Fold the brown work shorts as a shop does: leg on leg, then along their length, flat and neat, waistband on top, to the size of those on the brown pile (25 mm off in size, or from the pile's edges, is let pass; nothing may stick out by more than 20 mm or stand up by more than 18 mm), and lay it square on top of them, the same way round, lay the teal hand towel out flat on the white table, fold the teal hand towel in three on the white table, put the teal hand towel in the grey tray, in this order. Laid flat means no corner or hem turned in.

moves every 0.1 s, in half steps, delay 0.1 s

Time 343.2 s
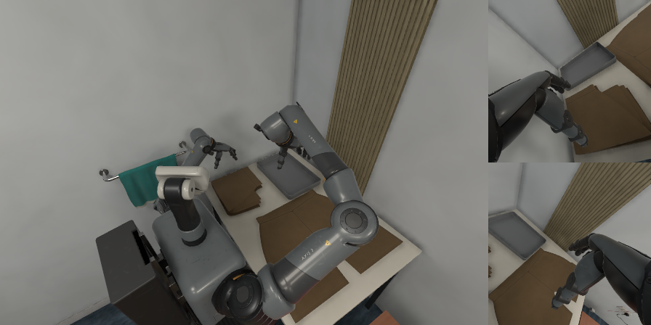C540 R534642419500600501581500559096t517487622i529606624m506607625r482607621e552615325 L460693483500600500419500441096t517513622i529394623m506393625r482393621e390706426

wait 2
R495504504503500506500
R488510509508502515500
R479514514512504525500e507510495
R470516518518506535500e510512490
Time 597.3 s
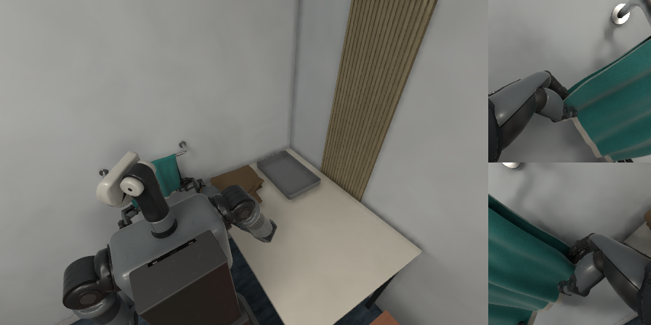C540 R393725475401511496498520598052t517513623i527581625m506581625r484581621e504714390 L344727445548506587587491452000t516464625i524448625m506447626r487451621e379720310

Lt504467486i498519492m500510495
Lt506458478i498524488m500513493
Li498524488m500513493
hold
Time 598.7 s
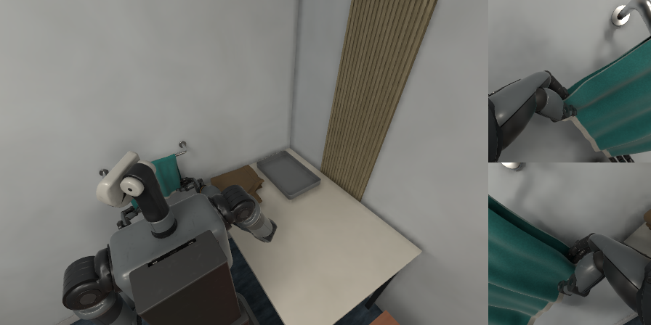C540 R394725476401511496498520598052t517513623i527581625m506581625r484581621e504714390 L345726441548508587587487453000t516462624i524449625m506448625r487452621e384720307

L509492466490500493500e510496469
L512492466489500494500e503494465
L512492466491500495500e498494462
L511492467491502495500e492492464
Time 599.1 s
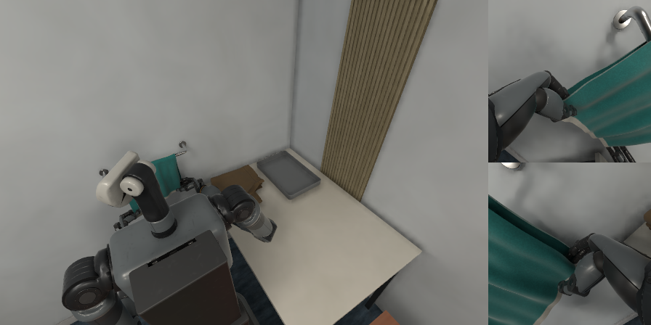C540 R394725476401511496498520598052t517513623i527581625m506581625r484581621e504714390 L347725433548513587587479455000t516462624i524449625m506448625r487452621e386718299

L509494471491502495500e489492467
L506494476493500496500e490492472
L506496481496500495500e492494477
L504496489
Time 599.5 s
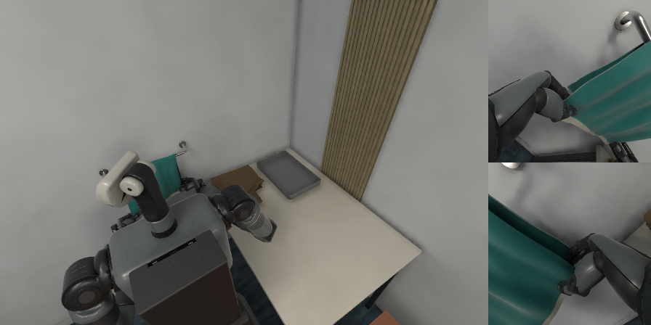C540 R394725476401511496498520598052t517513623i527581625m506581625r484581621e504714390 L349724427549515586586474456000t516462624i524449625m506448625r487452621e384717293

hold
hold
hold
hold
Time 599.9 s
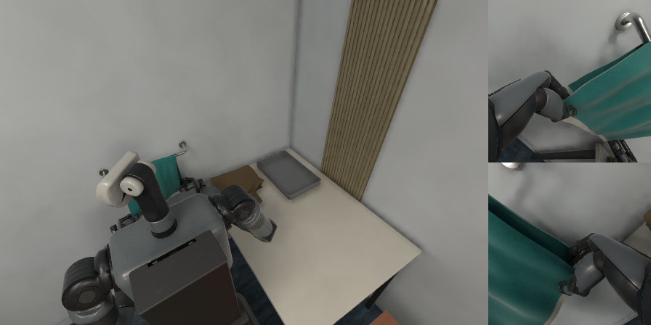C540 R394725476401511496498520598052t517513623i527581625m506581625r484581621e504714390 L349724427549515586586474456000t516462624i524449625m506448625r487452621e384717293

hold
hold
hold
hold
hold
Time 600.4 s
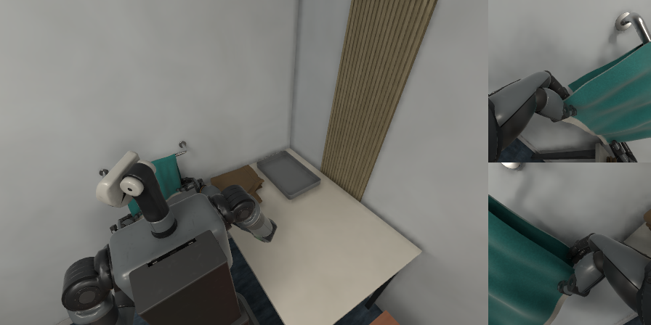C540 R394725476401511496498520598052t517513623i527581625m506581625r484581621e504714390 L349724427549515586586474456000t516462624i524449625m506448625r487452621e384717293

hold
hold
hold
hold
hold
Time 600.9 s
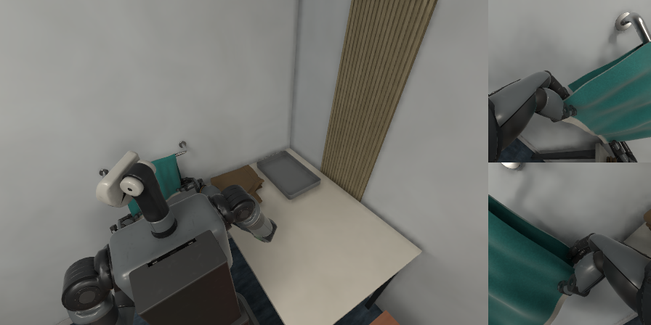C540 R394725476401511496498520598052t517513623i527581625m506581625r484581621e504714390 L349724427549515586586474456000t516462624i524449625m506448625r487452621e384717293

hold
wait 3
R497500496t500506500i500495500m500495500r500495500
R496500491
R495500488498500499500i500495500m500495500r500495500
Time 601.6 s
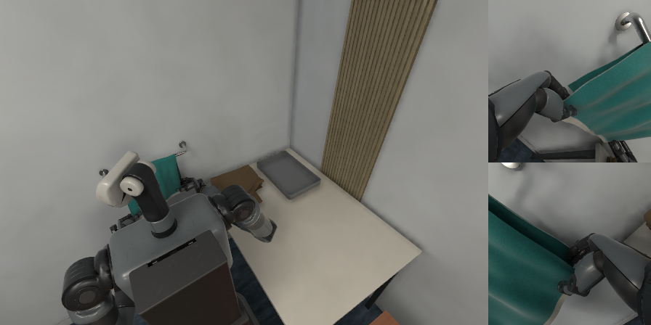C540 R393725475401511496498520598047t517515624i526578625m506579625r485579621e504714389 L349724427549515586586474456000t516462624i524449625m506448625r487452621e384717293

R493500487496500498500t500504500i500495500m500495500r500495500
R492500486t500503500i500495500m500495500r500495500
R493500487498500499500t500503500i500495500m500495500r500495500
R495502488498500499500t500504500i500495500m500495500r500495500
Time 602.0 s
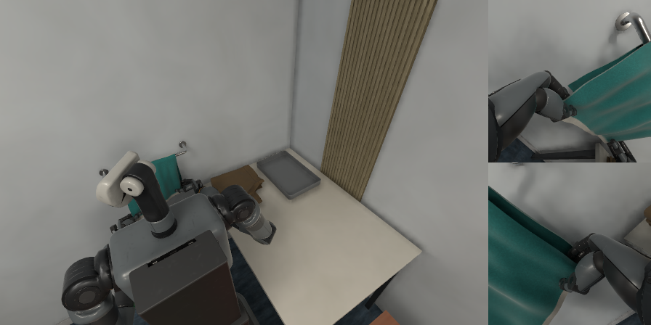C540 R392725472401512496499521598036t517520624i526572625m506572625r485572621e503715387 L349724427549515586586474456000t516462624i524449625m506448625r487452621e384717293

R497502489498500499500t500504500i500495500m500495500r500495500
Rt500504500i500495500m500495500r500495500
Rt500504500i500495500m500495500r500495500
Rt500504500i500495500m500495500r500495500
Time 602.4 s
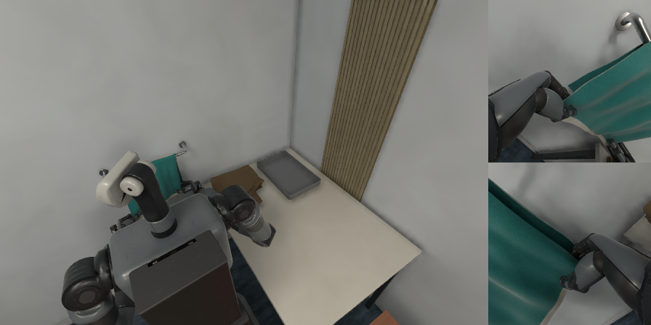C540 R391726471401512496499522597025t517525624i525566625m506566625r486566621e503715386 L349723427549515586586474456000t516462624i524449625m506448625r487452621e384717293

Rt500504500i500495500m500494500r500495500
Rt500504500i500495500m500494500r500495500
Rt500505500i500495500m500494500r500495500
Rt500505500i500495500m500494500r500495500
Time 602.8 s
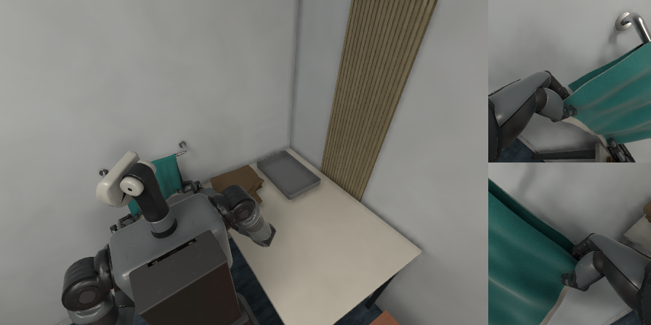C540 R391726471401512496499522597014t517529624i525560625m506559625r486560621e503715386 L349724427549515586586474456000t516462624i524449625m506448625r487452621e384717293

Rt500505500i500495500m500494500r500495500
Rt500505500i499495500m500494500r500495500
Rt500505500i499494500m500494500r500495500
Rt500505500i499494500m500495500r500495500
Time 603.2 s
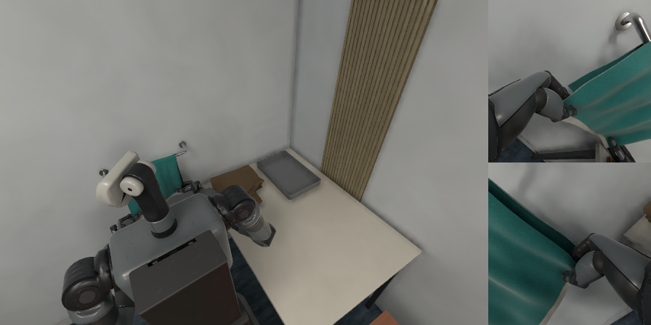C540 R391725471401512496499522597002t517535624i524554625m506552625r487554621e503715386 L349724427549515586586474456000t516462624i524449625m506448625r487452621e384717293

Rt500506500i499494499m500496499r500495500
Rt500505499i500496499r500496500
Rt502519494i499489496m500492496
Rt504532486i498481492m500488494
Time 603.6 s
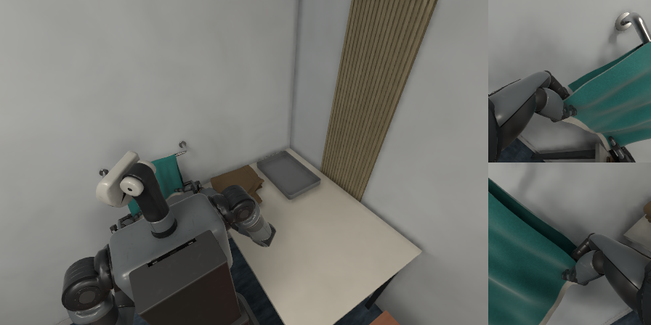C540 R391726471401512496499522597000t517535625i524551625m506551626r487548621e503715386 L349724427549515586586474456000t516462624i524449625m506448625r487452621e384717293

Rt506541479i498476488m500486492
hold
hold
hold
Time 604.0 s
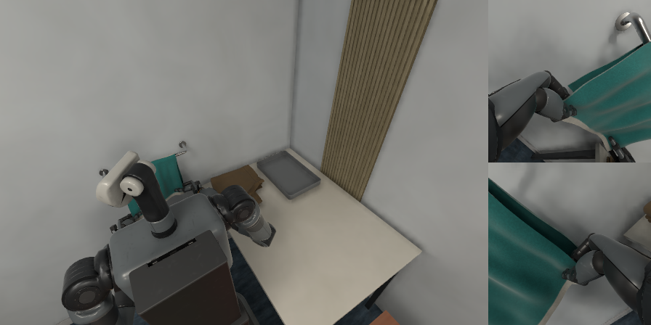C540 R391726471401512496499522597000t517536624i524550625m506550626r487548621e503715386 L349724427549515586586474456000t516462624i524449625m506448625r487452621e384717293

hold
R505492491493500496500e519492508 L500494500495502497500
R512482482488498493500e534486512 L501486498490504493500
R520476477484496491500 L502478496485504490500
R524472472480496491500 L503476495483506489500
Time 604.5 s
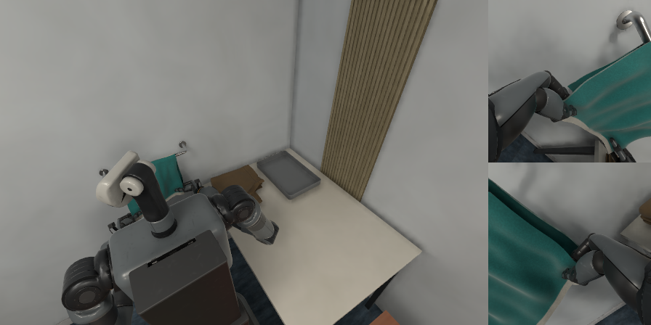C540 R394722467401516494499530595000t517536624i524550625m506550626r487548621e509713388 L349721427551518584583466456000t516462624i524449625m506448625r487452621e382717293

R527470471476496489500 L502474496482506488500
R526468469477496488500 L502472496483506486500
R526468469477496488500 L502472496483506486500
R525470470478494490500 L502474496483508489500
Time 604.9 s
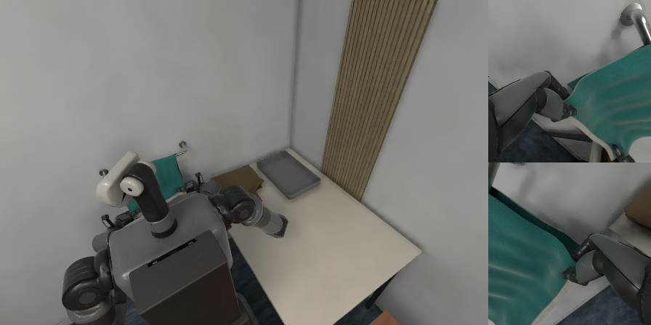C540 R399716460403522488500546589000t516536624i524549625m506550626r487548621e518707391 L350715426557523579577453458000t516462624i524449625m506448625r487452621e376717296

R521476475480494491500m500486492 L501478498485506490500
R515480481484496491500 L500484500489504492500
R508488489 L500492500494504494500
hold
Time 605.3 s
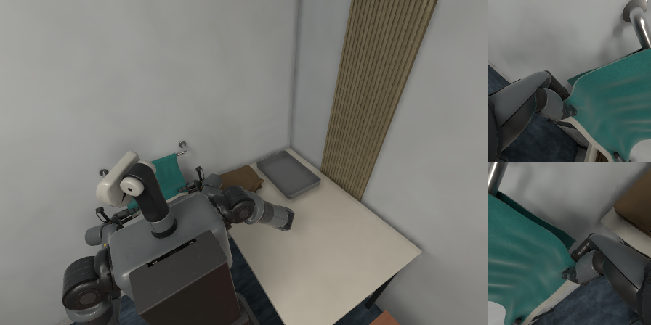C540 R403712456405526483500556583000t516536624i524549625m506550626r487548621e524702395 L350712425561526575573444460000t516462624i524449625m506448625r487452621e371717298

hold
hold
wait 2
L500498500
R500494500e503490504 L500492500e498494499
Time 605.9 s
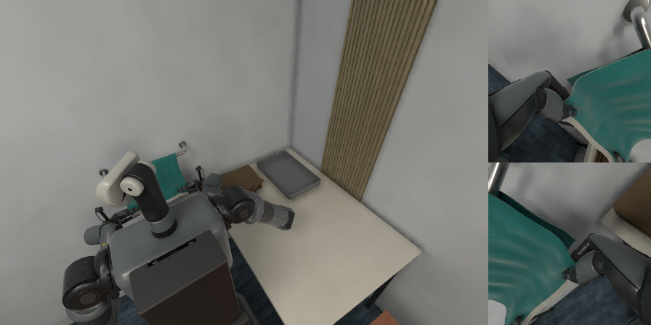C540 R403712456405526483500555583000t516536624i524549625m506550626r487548621e524702395 L350712425562526574572444459000t516462624i524449625m506448625r487452621e371717298

R500486500e503482504 L500486500e498484499
R500478500e501476503 L500478500e500476500
R500470500e500470500 L501472498e501470498
R500462500e500462500 L501462498e500462500
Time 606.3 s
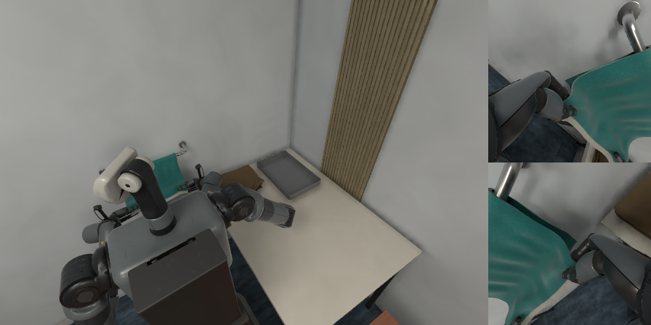C540 R403707456405526483500556583000t516536624i524549625m506550626r487548621e524696395 L350707425562526574572444459000t516462624i524449625m506448625r487452621e370712298

R500456500e499458502 L500456500e500458500
R500450500e501456503 L500450500e498458504
R500450500e501458503 L500450500e498460504
R500454500e499460502 L500454500e499460502
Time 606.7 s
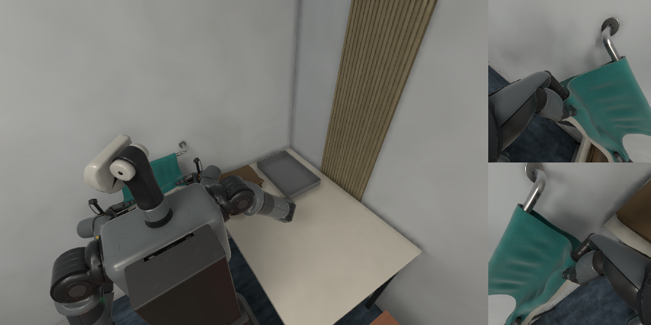C540 R403697456405526483500555583000t516536624i524549625m506550626r487548621e524687396 L350697425562526574572444459000t516462624i524449625m506448625r487452621e370703299

R500460500e500460500 L500460500e500460500
R498460499e500460500 L500460500e500458500
R500460500e500458500 L500460500e500458500
R500458500e500458500 L500458500e500458500
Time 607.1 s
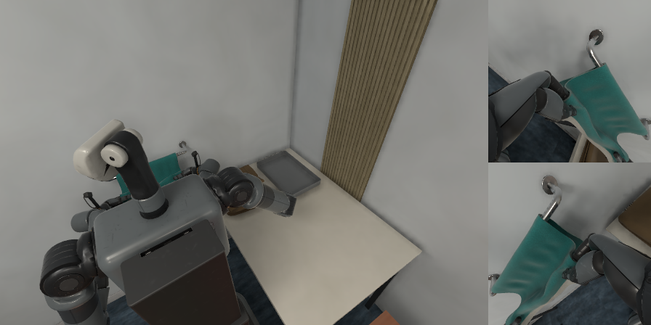C540 R403688456405526483500555583000t516536624i524549625m506550626r487548621e524678396 L350688425562526574572444459000t516462624i524449625m506448625r487452621e370694299

R501456498e500458500 L500456500e500458500
R501458498e500458500 L500458500e500458500
R500458500e500458500 L500458500e500458500
R500460500e500458500 L501460498e501458498
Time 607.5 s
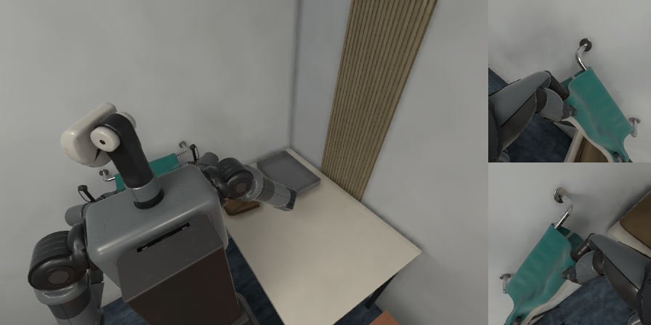C540 R403678456405526483500555583000t516537624i524549625m506550626r487548621e524669396 L350678425562526574572444459000t516462624i524449625m506448625r487452621e370685299

R500458500e500458500 L500456500e500458500
R500458500e500458500 L500458500e500458500
R500456500e500458500 L500456500e498458499
R500458500e500458500 L501460498e501458498
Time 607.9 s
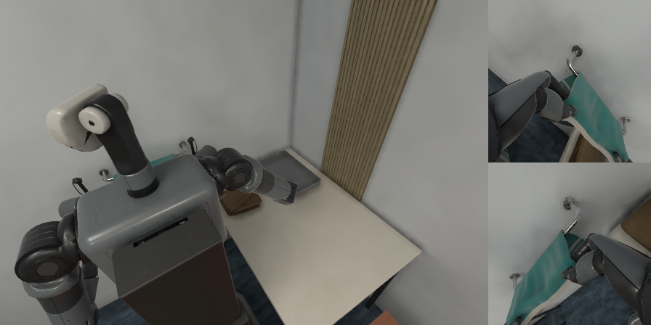C540 R403669456405526483500556583000t516537624i524549625m506550626r487548621e524660396 L350669425562526574572444459000t516462624i524449625m506448625r487452621e370676299

R501458498e500458500 L501458498e500458500
R501458498e500458500 L500460500e500458500
R500458500e500460500 L500458500e500458500
R500458500e500458500 L500456500e500458500
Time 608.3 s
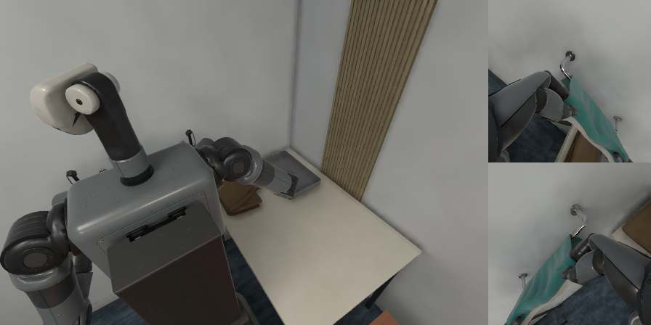C540 R403660456405526483500556583000t516537624i524549625m506550626r487548621e524651396 L350660425562526574572444459000t516462624i524449625m506448625r487452621e370666299

R500458500e500458500 L498456499e500458500
R500458500e500458500 L499458497e500458500
R500460500e500460500 L501462498e501458498
R501460498e500460500 L500460500e500458500
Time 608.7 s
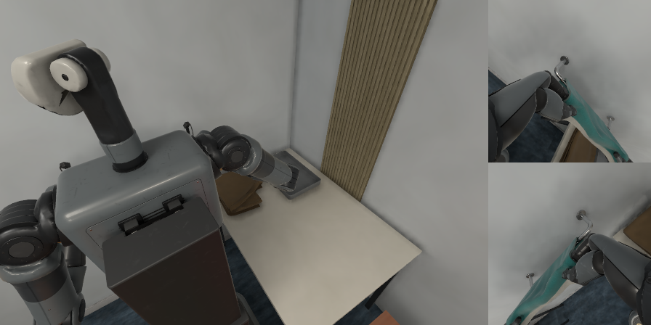C540 R403651456405526483500556583000t516537624i524549625m506550626r487548621e524642396 L350651425562526574572444459000t516462624i524449625m506448625r487452621e370657299

R501460498e500460500 L500458500e500458500
R500458500e500458500 L500458500e500458500
R500458500e500458500 L501458498e500458500
R500456500e500458500 L501458498e500458500
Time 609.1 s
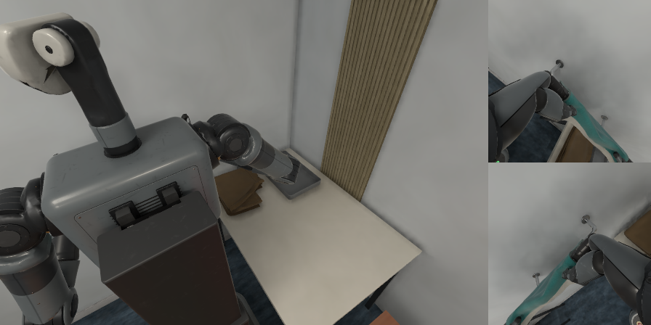C540 R403642456405526483500556583000t516537624i524549625m506550626r487548621e524633396 L350642425562526574572444459000t516462624i524449625m506448625r487452621e370648299

R501462498e500460500 L500462500e501458498
R501468498e499460497 L500468500e501458498
R500478500e499468497 L500478500e504466497
R500484500e498480499 L500486500e503480499
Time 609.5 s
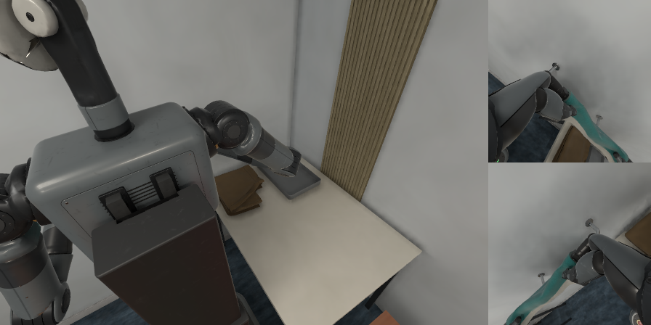C540 R403635456405526483500555583000t516537624i524549625m506550626r487548621e524624395 L350635425562526574572444459000t516462624i524449625m506448625r487452621e370640298

L500494500e500494500
hold
hold
hold
hold
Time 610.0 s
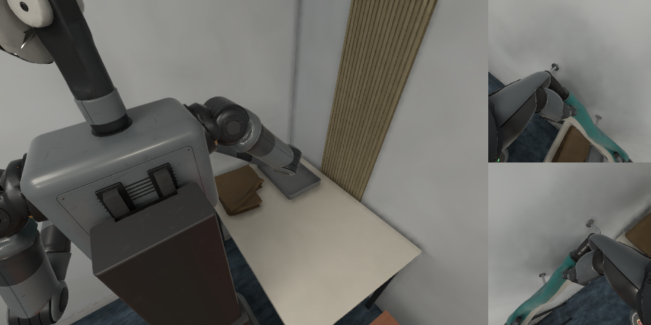C540 R403634456405526483500556583000t516537624i524549625m506550626r487548621e524624395 L350635425562526574572444459000t516462624i524449625m506448625r487452621e371639298

R498484504498500499500 L498484504
R495470509 L495468509498500499500
R492458514498500499500 L493460512
R491454516 L491456516498500499500
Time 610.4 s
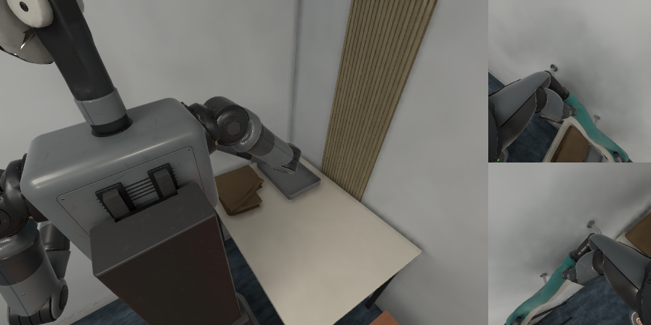C540 R402630457405526483500556583000t516537624i524549625m506550626r487548621e523623399 L350630426562526574572444460000t516462624i524449625m506448625r487452621e368639302

R490450518498498499500 L491448516496500498500
R490444518496498498500 L491442516
R490440518496500498500 L491440516498500499500
R490434518496500498500e489476546 L490436518496502498500
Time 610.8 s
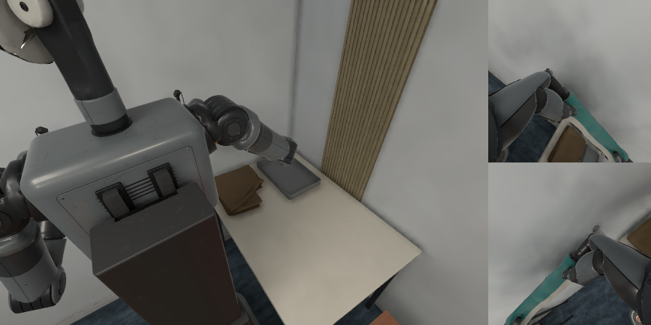C540 R400619461405526481500558581000t516537624i524549625m506550626r487548621e520620407 L348619430562526574572442461000t516462624i524449625m506448625r487452621e362638311

R491430516e488472548 L491432516
R492428514496500498500e484472546 L491430513496500498500
R494426511e483472543 L494426511
R495424509496498498500 L496424507498500499500
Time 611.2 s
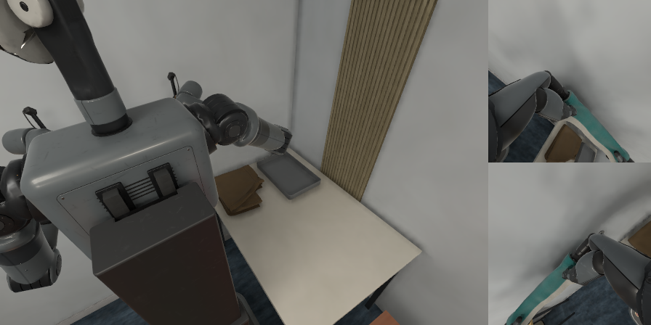C540 R398604464406527481501560580000t516537624i524549625m506550626r487548621e517614417 L346604433563527573570440462000t516462624i524449625m506448625r487452621e353634322

R497422505 L498422504498502499500
R501420503499498502500 L497420501
R502420501 L498422499501502498500
R500422500501498503500 L500422500503502499500
